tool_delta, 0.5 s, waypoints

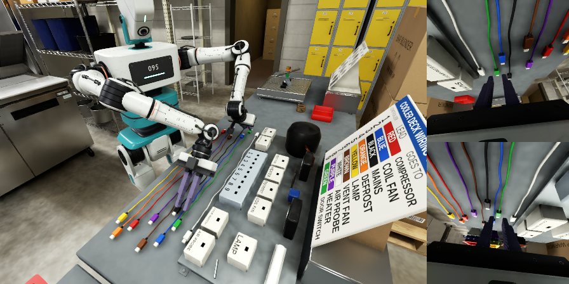R -118 543 445, -34 71 -62, 87 0 -49, 22. L 166 544 953, 34 70 62, -87 -1 48, 23. Base. Camera 599, -2 55 83, 100 3 0

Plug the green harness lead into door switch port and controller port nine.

R501501546500500500500 L500498546499500499500
